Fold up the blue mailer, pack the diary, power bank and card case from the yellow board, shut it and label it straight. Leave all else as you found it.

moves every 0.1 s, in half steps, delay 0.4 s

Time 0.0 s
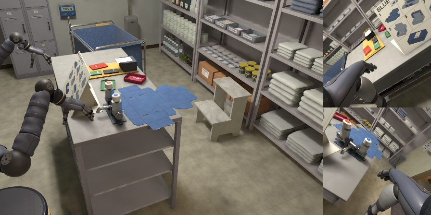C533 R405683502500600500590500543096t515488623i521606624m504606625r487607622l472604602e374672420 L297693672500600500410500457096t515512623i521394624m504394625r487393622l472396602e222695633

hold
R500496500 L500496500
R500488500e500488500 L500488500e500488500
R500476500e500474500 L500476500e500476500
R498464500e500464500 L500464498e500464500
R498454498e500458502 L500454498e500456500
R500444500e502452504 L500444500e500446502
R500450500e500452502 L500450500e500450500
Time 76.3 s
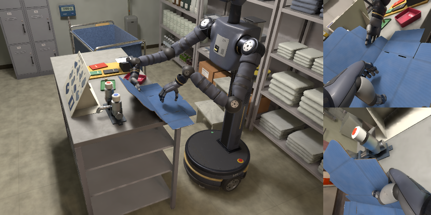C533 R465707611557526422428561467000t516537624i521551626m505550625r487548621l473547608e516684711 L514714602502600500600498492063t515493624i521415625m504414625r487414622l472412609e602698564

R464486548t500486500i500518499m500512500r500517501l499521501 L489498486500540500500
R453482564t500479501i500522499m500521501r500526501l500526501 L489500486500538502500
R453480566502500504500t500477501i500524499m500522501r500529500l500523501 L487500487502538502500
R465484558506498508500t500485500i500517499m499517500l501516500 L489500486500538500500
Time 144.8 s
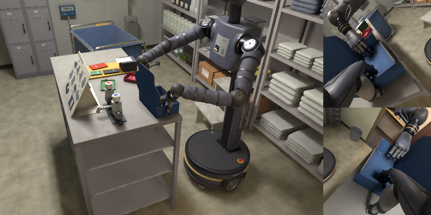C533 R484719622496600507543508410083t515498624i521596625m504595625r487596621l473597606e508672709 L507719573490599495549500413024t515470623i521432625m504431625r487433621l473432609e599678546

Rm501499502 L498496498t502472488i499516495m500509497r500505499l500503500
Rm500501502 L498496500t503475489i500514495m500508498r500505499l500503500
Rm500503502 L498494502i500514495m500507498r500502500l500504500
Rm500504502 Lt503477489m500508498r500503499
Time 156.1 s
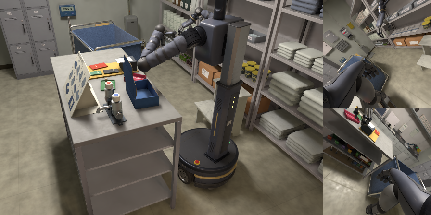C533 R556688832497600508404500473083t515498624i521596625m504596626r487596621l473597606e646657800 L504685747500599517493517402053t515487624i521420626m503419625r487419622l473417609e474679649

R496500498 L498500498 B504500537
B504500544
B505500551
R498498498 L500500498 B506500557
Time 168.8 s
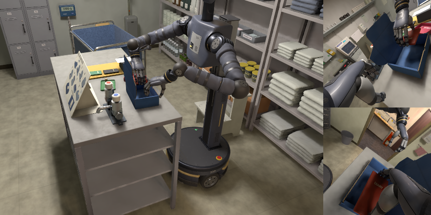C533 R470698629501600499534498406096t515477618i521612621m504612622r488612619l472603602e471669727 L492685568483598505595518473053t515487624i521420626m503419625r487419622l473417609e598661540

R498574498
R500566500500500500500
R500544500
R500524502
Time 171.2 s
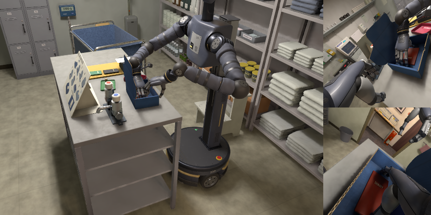C533 R471720620501600498534498406096t515471613i522622613m504622615r487623611l471619591e475678720 L492685568483598505595518473053t515487624i521420626m503419625r487419622l473417609e598661540

R495438532
R489450569
R486462585
R488472579
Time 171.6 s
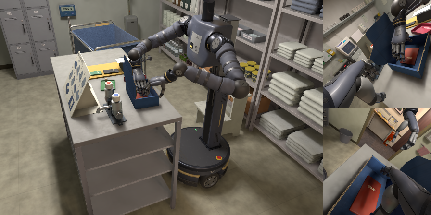C533 R471705621500600498534498406096t515471613i521622613m504622615r487623611l471619591e472671720 L492685568483598505595518473053t515487624i521420626m503419625r487419622l473417609e598661541

R492482552
R497492522
hold
hold
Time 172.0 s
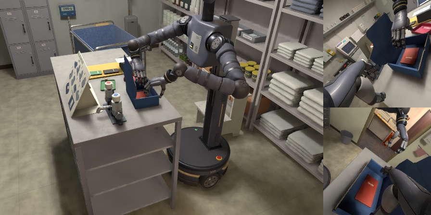C533 R469695634500600498534498406096t515471613i521622613m504622615r487623611l471619591e471668734 L492685568483598505595518473053t515487624i521420626m503419625r487419622l473417609e598661540

hold
Rt500501501i500499501
Rt500504503i500495504m500498502r500499501
Rt503509506i500491507m500493505r500495504l500498502
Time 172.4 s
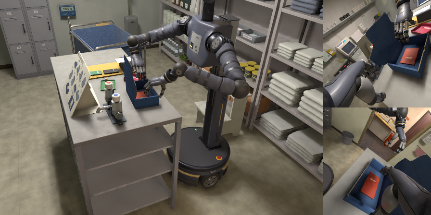C533 R468694639501600498534498406096t515471613i521622613m504622615r487623611l471619591e471667736 L492685568483598505595518473053t515487624i521420626m503419625r487419622l473417609e598661541

Rt498514508i500488508m500490507r500493506l500496504
Rt500513507i500488507m500489507r500490507l500492508
Rt502509505m500490506r500491505l500489509
Rt502504502i500495502r500490505
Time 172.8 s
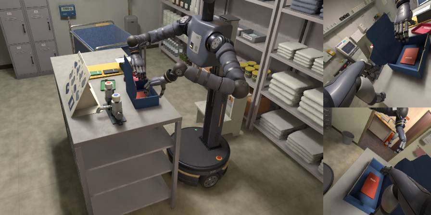C533 R468694639501600498534498406096t515473615i521620616m504621616r487623612l471619591e471667736 L492685568483598505595518473053t515487624i521420626m503419625r487419622l473417609e598661541

Rt500501501l501494504
hold
hold
R491500520t499510502i500490502m500491500r500492500l500494504
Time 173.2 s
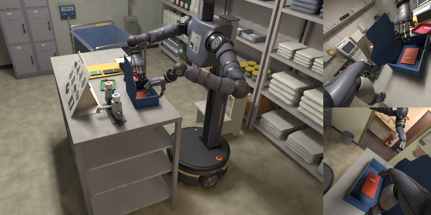C533 R468694639501600498534498406096t516487623i521607624m504609625r487612619l471609599e471667736 L492685568483598505595518473053t515487624i521420626m503419625r487419622l473417609e598661540

R478500545m500488500r500488500l500491505
R463500572t500509501i500492501m500489500r500489500
R452500592t500505500i500496500m500496500r500496500l500494503
R449500600i500497500m500497500r500497500e520482581
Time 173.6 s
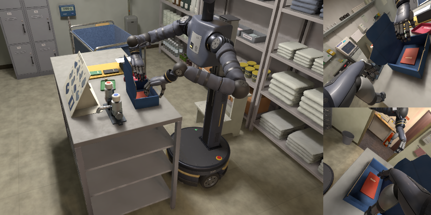C533 R468694639501600498534498406096t515488623i521606624m504606626r487607622l472605602e471667737 L492685568483598505595518473053t515487624i521420626m503419625r487419622l473417609e598661541

R449500600i499500500m500499500
R448498598t500506501i500497501m500497500
R448500598t500502500i500499500m499500500
R448500598t500508501i500496500m500498500
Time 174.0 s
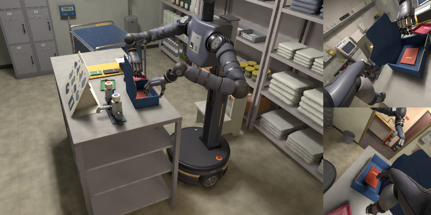C533 R460694656500600498534498406081t515499625i521595626m504595626r488595622l472595607e475665752 L492685568483598505595518473053t515487624i521420626m503419625r487419622l473417609e598661540

R446500597t500513500i500494500m500497500
R440498589t500499500i500502500m500499500
R432500579502498500500t500494499i500502500
R421500568i500503499
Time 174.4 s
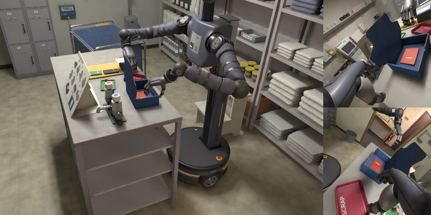C533 R449694677501600498534498406075t515503625i521592626m504593626r488593622l472594607e480662765 L492685568483598505595518473053t515487624i521420626m503419625r487419622l473417609e598661540

R412498556500498500500e477484473
R404500546m500501500
R404504538502498502500
R421522528
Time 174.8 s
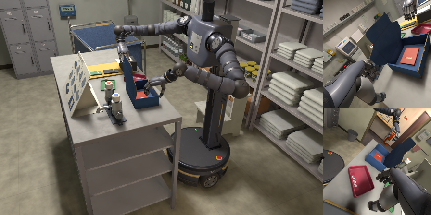C533 R436694696501600498535498406073t515504625i521592626m504591626r488593622l472594607e481659767 L492685568483598505595518473053t515487624i521420626m503419625r487419622l473417609e598661540

R443538519502498502500
R466560512
R484570505
R496566502
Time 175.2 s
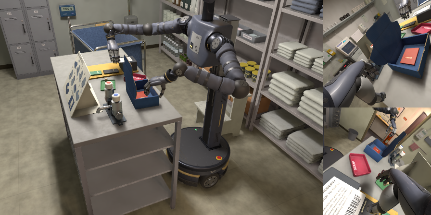C533 R416694705501600498536498407076t515502624i521592625m504592626r488593622l472594607e473656756 L492685568483598505595518473053t515487624i521420626m503419625r487419622l473417609e598661540

R500550500
R500528500500500500500
hold
hold
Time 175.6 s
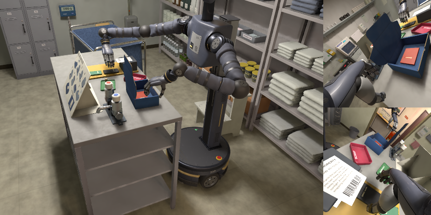C533 R410707708501600498537498407076t515502624i521592625m504592626r488593622l472594607e472659750 L492685568483598505595518473053t515487624i521420626m503419625r487419622l473417609e598661541

hold
hold
hold
R500514502
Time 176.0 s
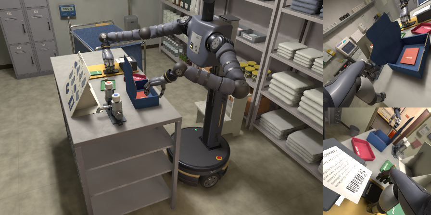C533 R410712708501600498537498407076t515502624i521592625m504592626r488593622l472594607e472660748 L492685568483598505595518473053t515487624i521420626m503419625r487419622l473417609e598661540

R500528502
R500530502
R498524502
R500514500
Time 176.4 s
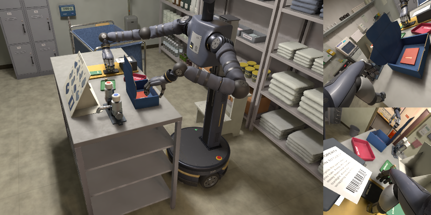C533 R409713708501600498537498407076t515502624i521592625m504592626r488593622l472594607e472661748 L492685568483598505595518473053t515487624i521420626m503419625r487419622l473417609e598661540

hold
hold
hold
Rt500506500i500494500m500495500r500495500l500496502
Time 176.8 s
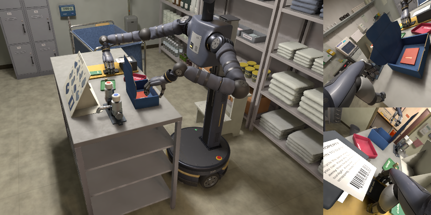C533 R409718708501600498537498407076t515501624i521592625m504592626r488593622l472594607e472662747 L492685568483598505595518473053t515487624i521420626m503419625r487419622l473417609e598661540

hold
Ri500494500r500495500
Rt500506500i500494500m500495500r500495500l500494501
Rt500506500i500494500m500495500r500495500
Ri500499500m500495500r500495500l500495500
Rt500506500m500495500r500495500l500496500
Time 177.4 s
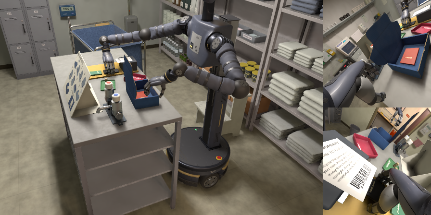C533 R409718708501600499537498407069t515503624i521587625m504589626r488589622l472590609e472662747 L492685568483598505595518473053t515487624i521420626m503419625r487419622l473417609e598661540

Rt500506500m500495500r500495500l500496500
Rm500495499r500495500l500496500
Rt501506500m500495499r500500499l500496500
Rm500495500r500501500l500496500
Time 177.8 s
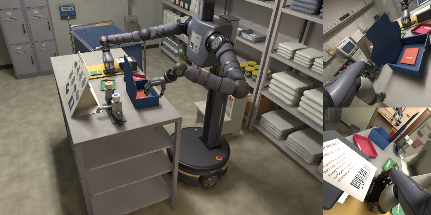C533 R409718708501600499537498407062t515507624i521583625m504584626r488583622l472584609e472662747 L492685568483598505595518473053t515487624i521420626m503419625r487419622l473417609e598661540

Rt501504500i500498500m500500501r500499500l500499500
Rt501511500i500495500m500499500r500499500
Rt501517499i500491500m500497499r500498500
R500494500t501519499i500492500m500496499r500498500
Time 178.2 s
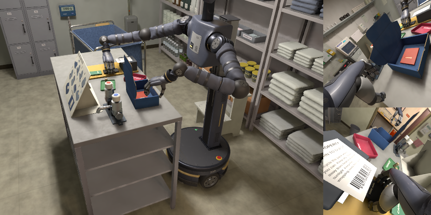C533 R409718708501600499537499407058t515509624i521584625m504579625r488580621l473579609e472662747 L492685568483598505595518473053t515487624i521420626m503419625r487419622l473417609e598661540

R500482498t501520498i500492500m500493499l500498500
R499462486i500491499m500492499r500497500
R496442462t500517498
R496444458e490476490
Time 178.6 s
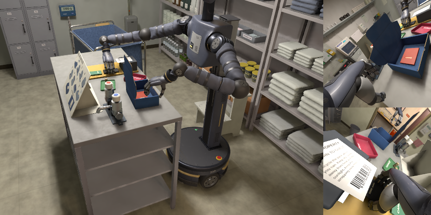C533 R409718708501600499537499407054t515511624i521580625m504580625r488580622l473578609e472662747 L492685568483598505595518473053t515487624i521420626m503419625r487419622l473417609e598661540

R499468476m501492498r500497499
hold
R500500502
Rt499518497
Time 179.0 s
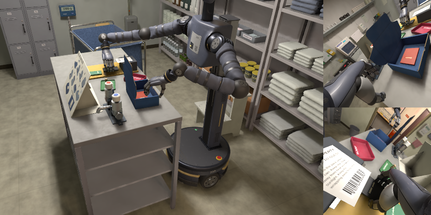C533 R409709703501600498537498407053t515512625i521580625m504580626r487579622l473577609e470659746 L492685568483598505595518473053t515487624i521420626m503419625r487419622l473417609e598661540

R502482498
R502450498
R518434491
R545440478
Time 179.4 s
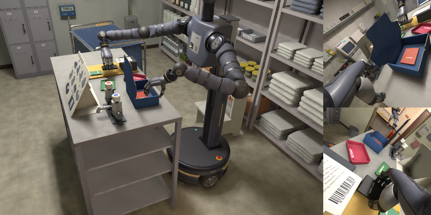C533 R409707702501600498537498407053t515512625i521580625m504579625r487579621l473577609e470658746 L492685568483598505595518473053t515487624i521420626m503419625r487419622l473417609e598661540

R572456465
R588466456
R596474452500502500500e528508553
R600476449e524502545
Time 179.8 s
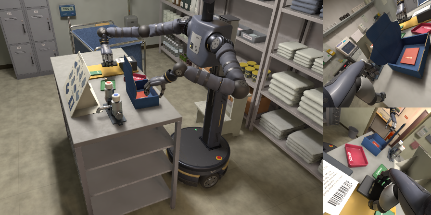C533 R411698700501600499537498407053t515511624i521580625m504579625r487579621l473577609e472657752 L492685568483598505595518473053t515487624i521420626m503419625r487419622l473417609e598661540

R600478449
R596480448
R587484442498502498500
R579492434
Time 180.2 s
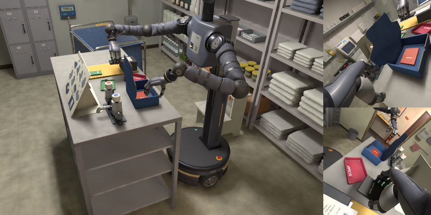C533 R430691691500600499536499407053t515512624i521580625m504579625r487579621l473577609e477658762 L492685568483598505595518473053t515487624i521420626m503419625r487419622l473417609e598661540

R569504425
R556516415
R548524408500502500500
R542528404e479520433
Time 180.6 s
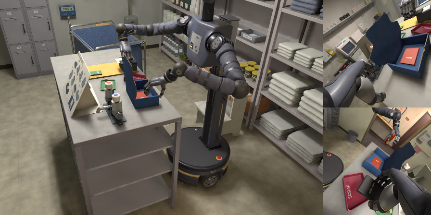C533 R449687679500600499535499406053t515512624i521580625m504579625r487579621l473577609e479660764 L492685568483598505595518473053t515487624i521420626m503419625r487419622l473417609e598661540

R537530400e481520427
R533528400498502500500e482520421
R533524398
R529516395
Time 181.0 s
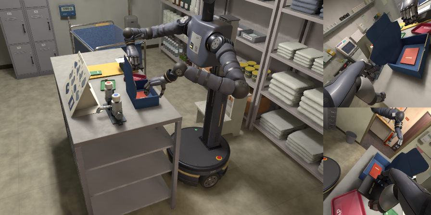C533 R461691660500600499534499406053t515512624i521580625m504579625r487579621l473577609e475665752 L492685568483598505595518473053t515487624i521420626m503419625r487419622l473417609e598661540

R525518399500500500500t498519497r501498500
R518524407
R511540431
R502560462
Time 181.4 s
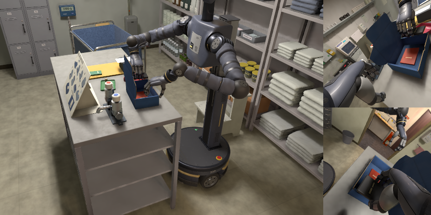C533 R468697639501600499533498406053t515512624i521580625m504579625r487579621l473577609e471669734 L492685568483598505595518473053t515487624i521420626m503419625r487419622l473417609e598661540

R499570486
R498566498
R500550502t501519498
R500530502
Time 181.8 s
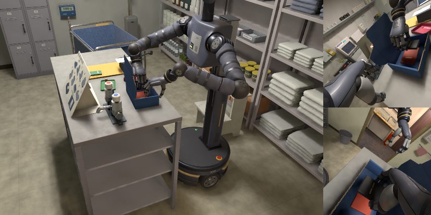C533 R472704621501600499533499406053t514512624i521580625m504579625r488580621l473577609e472672720 L492685568483598505595518474053t515487624i521420626m503419625r487419622l473417609e598661540

R500512500
R500502500
hold
hold
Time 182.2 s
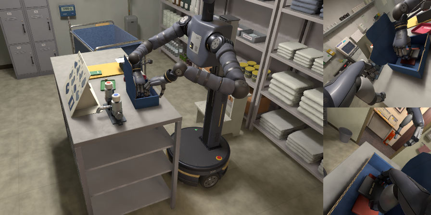C533 R471717620501600499533498406053t514512624i521580625m504579625r488580622l473577609e475677720 L492685568483598505595518473053t515487624i521420626m503419625r487419622l473417609e598661540

hold
R500502502t500510499i500496499m500496499r500499500
Rt500501500i500499500m500499500r500499500
Rt500498500i500502500m500501500r500502500l500502500
Rt500497500i500503500m500503500r500503500l500503500
Rt500497500i500504500m500504500r500505500l500505500
Rt500493500i500507500m500508500r500508500l500510500
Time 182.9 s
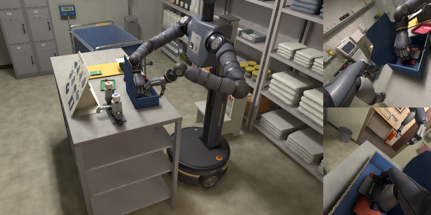C533 R471717620500600499533498406055t514510624i521580625m504580625r488580622l473577609e475677720 L492685568483598505595518473053t515487624i521420626m503419625r487419622l473417609e598661540

Rt501493500l500511499
Rt501493500
hold
hold
R500488500t501499500
